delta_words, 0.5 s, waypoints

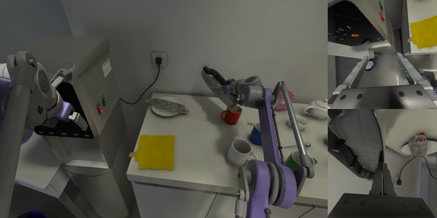R 285 488 770, -40 52 75, -86 7 -51, 2. L -289 349 355, -18 86 47, 96 25 -10, 80. Camera 854, 0 64 77, 100 0 0

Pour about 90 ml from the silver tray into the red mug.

R up 1 ccw 1 close 2 L right 0
